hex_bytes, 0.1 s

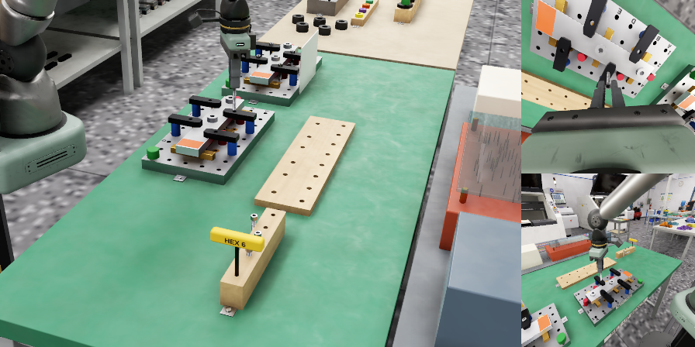R -43 580 1429, 0 100 0, -24 0 97, 11. Base. Camera 1547, 1 50 87, 100 -3 0

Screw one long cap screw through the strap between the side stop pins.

8017FE829800800800FFF800800800
